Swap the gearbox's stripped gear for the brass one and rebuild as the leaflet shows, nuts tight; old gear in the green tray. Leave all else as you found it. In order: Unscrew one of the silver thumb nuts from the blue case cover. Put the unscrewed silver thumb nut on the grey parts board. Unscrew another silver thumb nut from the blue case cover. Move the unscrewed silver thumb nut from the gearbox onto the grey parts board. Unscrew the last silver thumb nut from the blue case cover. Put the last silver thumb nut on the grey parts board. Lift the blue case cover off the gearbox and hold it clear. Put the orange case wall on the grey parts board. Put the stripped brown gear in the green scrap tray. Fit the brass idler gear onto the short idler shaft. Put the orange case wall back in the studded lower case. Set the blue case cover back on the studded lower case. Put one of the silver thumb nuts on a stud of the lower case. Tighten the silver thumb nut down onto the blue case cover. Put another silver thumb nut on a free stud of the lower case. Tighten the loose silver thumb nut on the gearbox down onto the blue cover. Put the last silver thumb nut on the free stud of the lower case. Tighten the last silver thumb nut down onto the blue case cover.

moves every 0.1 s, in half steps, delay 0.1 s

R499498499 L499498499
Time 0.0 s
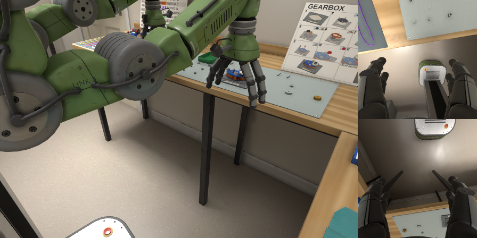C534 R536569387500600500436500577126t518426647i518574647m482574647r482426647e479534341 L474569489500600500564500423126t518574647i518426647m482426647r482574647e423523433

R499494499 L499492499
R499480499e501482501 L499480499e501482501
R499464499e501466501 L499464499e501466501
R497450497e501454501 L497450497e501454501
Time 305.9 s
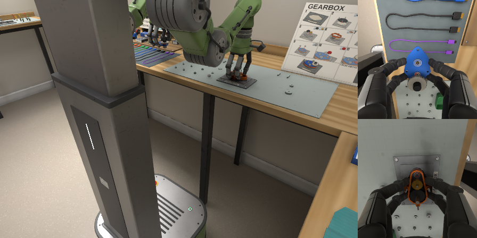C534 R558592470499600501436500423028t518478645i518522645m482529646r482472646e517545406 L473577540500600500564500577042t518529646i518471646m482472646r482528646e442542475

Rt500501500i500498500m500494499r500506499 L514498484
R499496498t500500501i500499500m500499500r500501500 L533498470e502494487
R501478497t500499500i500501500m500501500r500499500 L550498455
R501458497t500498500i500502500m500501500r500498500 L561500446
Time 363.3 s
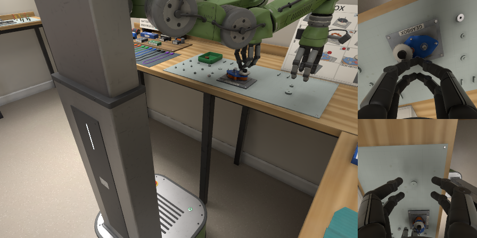C534 R604575432500600500436500423059t518462647i518538646m482538646r482462647e533532406 L566583476499600500448500585000t519506647i518495647m482494646r482505646e490526467

L505494504
hold
hold
hold
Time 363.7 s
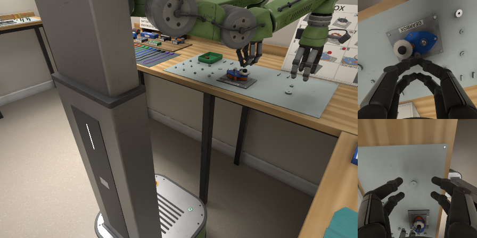C534 R603575432500600500436500423059t518462647i518538646m482538646r482462647e533532406 L568582477500600500449500586000t519506647i518495647m482494646r482505646e491526467

L489500505500450500500e492506502
L481500507500400500500t500495498i500505498m500505498r500495498e485504502
L475500506499382498500r500496498
L473498502499380498500t500496498
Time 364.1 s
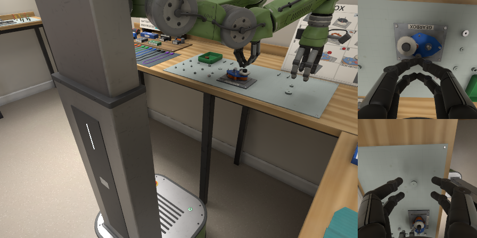C534 R603575432500600500436500423059t518462647i518538646m482538646r482462647e533532406 L565582478500600500410500543000t519507647i518495647m482494646r482506646e488526468

L472500501500380500500m500505498
L476498499500380500500i500505498
L480498494500380500500
L482498490500382500500m500504498
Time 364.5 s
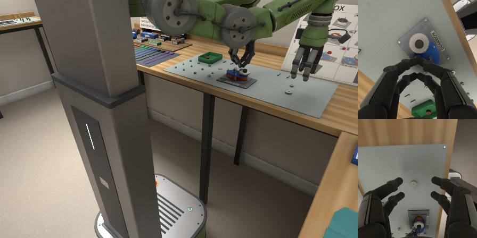C534 R603575432500600500436500423059t518462647i518538646m482538646r482462647e533532406 L560582477500600500410500457000t519507647i518495647m482494646r482506646e483523467

L483498487500380500500i500504498e488490496
L484502486500388500500t500496498r500496498
L490516492500430500500
L496528498500482500500
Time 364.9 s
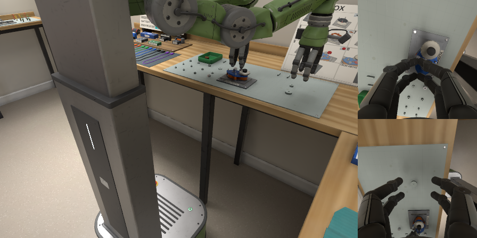C534 R603575432500600500436500423059t518462647i518538646m482538646r482462647e533532406 L558583475500600501459500409000t519507647i518494647m482493646r482506646e481521466

L501524506500546500500t500497498
L502516511498594501500t500494497i500506498m500506497r500493497
L507516512499616503500t500491496i500510496m500510495r500490495
L512516512502622503500m500510496
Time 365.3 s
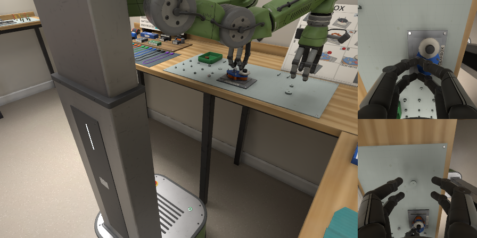C534 R603575432500600500436500423059t518462647i518538646m482538646r482462647e533532406 L559585477501600500420501440000t519507646i518495645m482494646r482506646e482524467

L513516506502624503500i500510497r500490496
L514516503501624502500t499491497m500510496
Re500498500 L513516499501622502500i500510497r500490496e519524500
L512516497503622501500
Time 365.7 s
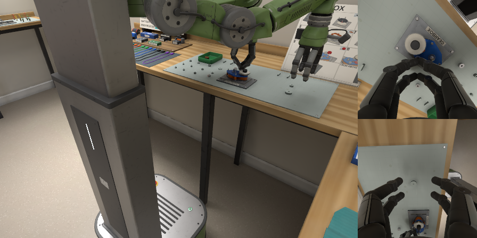C534 R603575432500600500436500423059t518462647i518538646m482538646r482462647e533532406 L563585478501600499401501515000t519507647i518496645m482494646r482506646e486525468

L511516491503622501500t499490497i500511497m500511496r500489496
L507514489503614501500
L502500492503574501500
L496486498503520501500i500510496r500489495
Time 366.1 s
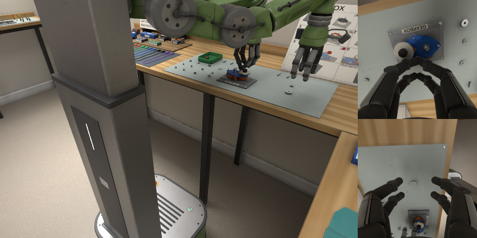C534 R603575432500600500436500423059t518462647i518538646m482538646r482462647e533532406 L566584476500600500446500584000t519507648i518496646m482494647r482506647e489528467

L490484504500458500500t500491496i500509496m500509496r500491496
L486488508499408498500t500492496i500508496m500508496r500492496
L482496509502384499500
L478498506502380499500i500509496m500509496r500491496e485492502
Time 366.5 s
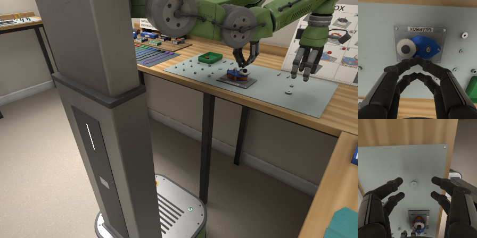C534 R603575432500600500436500423059t518462647i518538646m482538646r482462647e533532406 L564583477500600500410500543000t519506647i518495647m482494647r482506647e487525467

Re506506501 L479498504500380500500t500491496i500511495m500510495r500489495e484494501
L481500500500380500500i500512495m500511495
L482500497500380500500
L481498493499380498500t500495498i500506498m500505498r500495498
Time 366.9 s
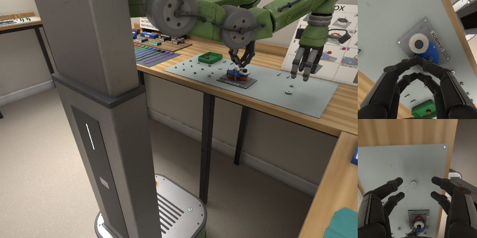C534 R603575432500600500436500423059t518462646i518538646m482538646r482462647e533533406 L560583477500600500410500457000t519506647i518495647m482494647r482506647e483523467

L483498487500380500500t500496498i500505498m500504498
L486502485500388500500r500496498
L492516491500430500500
L496528498500482500500
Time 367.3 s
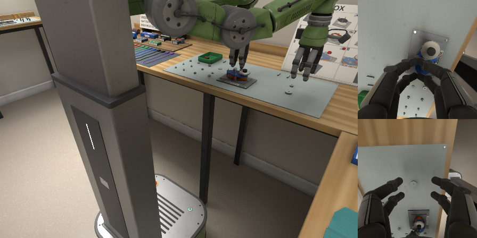C534 R603575432500600500436500423059t518462647i518538646m482538646r482462647e533533406 L558584475500600500462500407000t519507647i518495647m482494647r482506647e481520466

L501522506500546500500i500505498
L502518511500596500500t500493497i500506498m500507497r500493497
L506518513499618503500t499491496i500510496m500510495r500489495
L510516513500622504500t499491496
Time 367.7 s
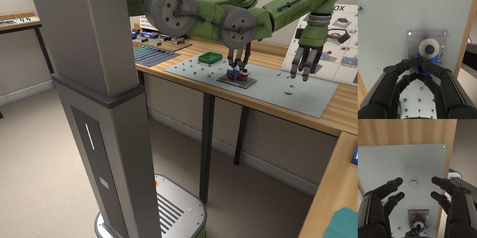C534 R603575432500600500436500423059t518462647i518538646m482538646r482462647e533533406 L559585477502600500419501441000t519507647i518496645m482494646r482506647e482523467

L512516509502622503500
L513516506503622501500
L513516502503622501500
L513516499503622501500t499490496i500511496m500511495r500489495
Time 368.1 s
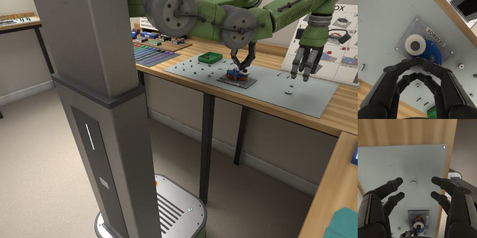C534 R603575432500600500436500423059t518462646i518538646m482538646r482462647e533533406 L563585477501600499403501525000t520507647i518496645m482494646r482506646e486525468

L512516493503622501500
L509514492503614501500
L503500493503574501500
L499486498503530501500
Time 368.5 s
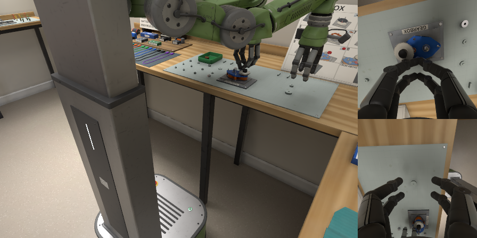C534 R603575432500600500436500423059t518462647i518538646m482538646r482462647e533533406 L566584476500600499445500584000t519507647i518496646m482494646r482506646e489526467

L505484504i500511496m500511496
L510486508
L506494506
Le503518501
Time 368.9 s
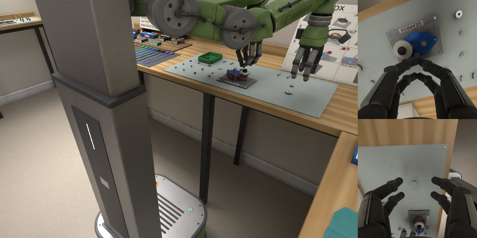C534 R603575432500600500436500423059t518462647i518538646m482538646r482462647e533533406 L568582477500600500448500586000t519506647i518495647m482494647r482506646e491525467

Le500520500
hold
Lt499493497i500507497m500506497r500493497
L496498500500492500500t499495498i500505498m500505498r500495498
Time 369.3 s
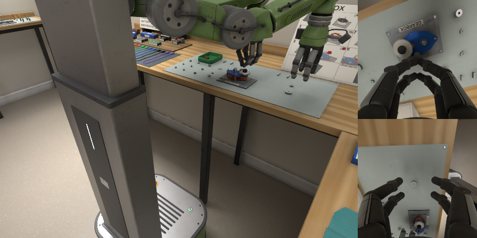C534 R603575432500600500436500423059t518462647i518538646m482538646r482462647e533533406 L568582477500600500448500586000t519507647i518495647m482494647r482506646e491526467

L487500501500452500500m500504498
L476500503499408498500e482502502
L473500505499388498500i500505498e477502500
L474498504500384500500t500495498
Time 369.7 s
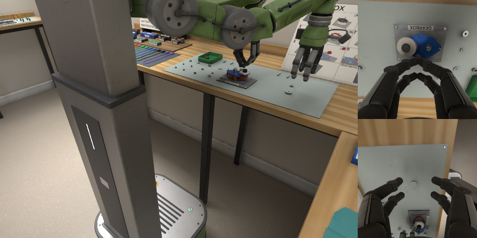C534 R603575432500600500436500423059t518462647i518538646m482538646r482462647e533532406 L564582478500600500411500545000t518507647i518495647m482494647r482506647e487526467

L477500500500384500500i500504498r500495498
L480504498500390500500t500496498
L488518500500432500500
L496532500500482500500
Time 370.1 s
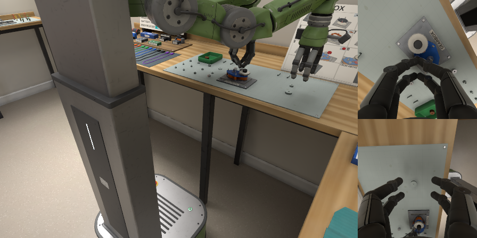C534 R603575432500600500436500423059t518462647i518538646m482538646r482462647e533532406 L561583478500600500403500477000t518507647i518495647m482494647r482506647e484524467

L504526502500544500500i500504498r500496498
L507522503501592502500t500492496i500507497m500509495r500491495
L512522500502614503500t500491496i500509496m500510495r500490495
L514522496502618503500i500510497
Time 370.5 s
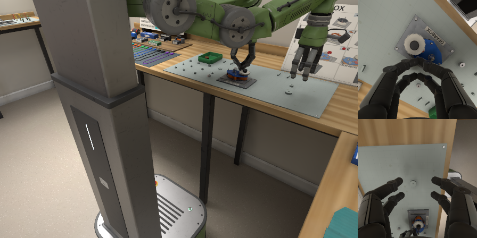C534 R603575432500600500436500423059t518462647i518538646m482538646r482462647e533532406 L563585478501600499404501527000t520507646i518496645m482494646r482506646e487526468

L511522491503620501500r500490496e513524494
L507518489503612501500t498491497m500510496
L503502493503572501500
L500484500i500510497r500489496
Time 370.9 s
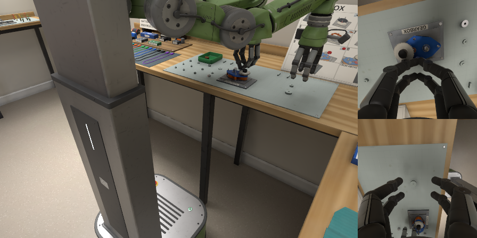C534 R603575432500600500436500423059t518462646i518538646m482538646r482462647e533533406 L566585476500600500443500582000t520507646i518496645m482494646r482506646e489528467

L505482504t499490496i500511496
L509488506t500490496m500511495r500489495
L505494504499502498500
hold
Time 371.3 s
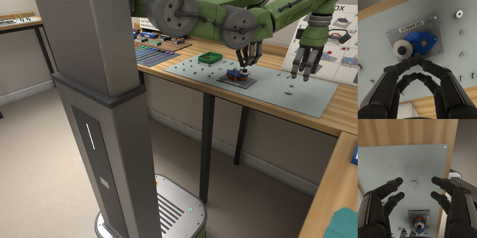C534 R603575432500600500436500423059t518462647i518538646m482538646r482462647e533533406 L568582477500600500448500585000t519506647i518495646m482494646r482505647e491526468

hold
hold
L489500502500458500500t500491496i500511495m500510495
L479500504500418500500t500495498i500505498m500505498r500495498
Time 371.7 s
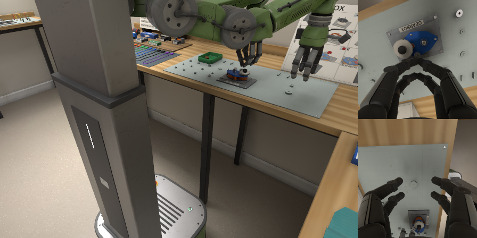C534 R603575432500600500436500423059t518462647i518538646m482538646r482462647e533533406 L567582477500600500438500579000t519506647i518495646m482494646r482505647e490526468

L474500504500402500500r500496498e481500500
L476498503500400500500t499496498m500505498e483500499
L479498501500398500500i500505498
L482502502500404500500
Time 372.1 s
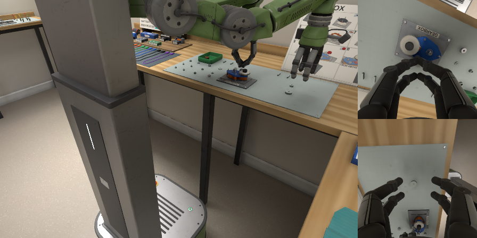C534 R603575432500600500436500423059t518462647i518538646m482538646r482462647e533532406 L563582478500600500401500517000t518507647i518495647m482494647r482506647e486525467

L488520500500440500500i500504498m500504498
L496534500500486500500
L503526501500538500500
L506522501501580502500t500492497i500508497m500509496r500491496
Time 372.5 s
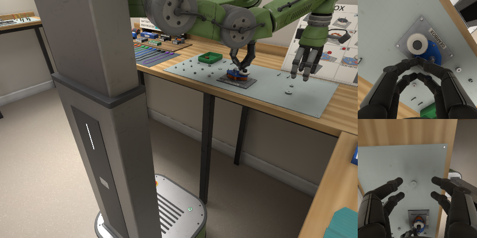C534 R603575432500600500436500423059t518462647i518538646m482538646r482462647e533532406 L562585478501600499400501502000t519507647i518495645m482493647r482506647e485525468

L511522498502600503500t500491496m500510495r500490495
L511522495504602502500i500510497
L509522492503602501500m500510496
L505518490502596499500t498491497i500510497r500490496
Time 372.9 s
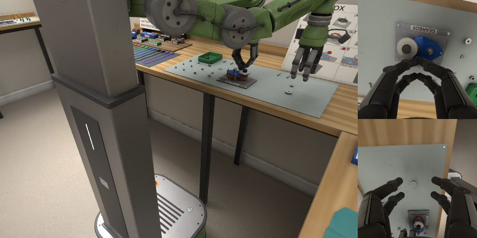C534 R603575432500600500436500423059t518462647i518538646m482538646r482462647e533532406 L565585477500600500427500568000t520507646i518496645m482494646r482506646e489527467

L500502493500564500500
L499486498
L505482504502506499500t499490496m500511495r500489495
L509486506
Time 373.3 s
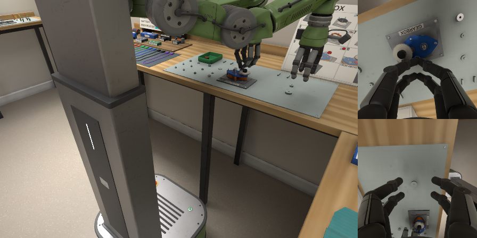C534 R604576432500600500436500423059t518462646i518538646m482538646r482462647e533532406 L567583476500600499448500585000t518506647i518495646m482494646r482506646e490526467

L505494504
hold
hold
hold
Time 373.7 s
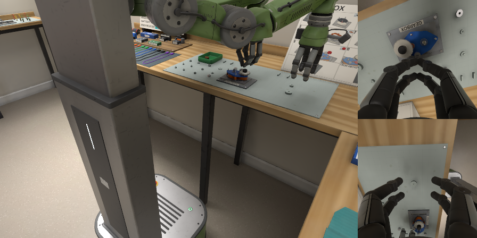C534 R603575432500600500436500423059t518462647i518538646m482538646r482462647e533532406 L568582477500600500448500585000t518506647i518495646m482494646r482506646e491525467

L479494501t500491496
L457488503500502500500t500496497i500505497m500505497r500495497
L434490503500504500500t500506499i500493499m500494499r500506499e447526498
L418494504500504500500t500513499i500486500m500487500r500513500
